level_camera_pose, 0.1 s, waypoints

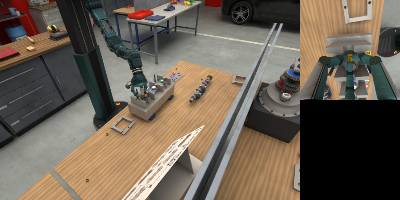R -95 644 801, 0 100 -4, -32 3 95, 13, tips 0 -14 151, 14 8 150, -12 7 150. Base. Camera 799, -4 65 76, 100 6 0
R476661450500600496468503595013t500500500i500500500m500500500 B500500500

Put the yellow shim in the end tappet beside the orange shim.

R476663450500600496468504595000t500509496i487493493m513492492
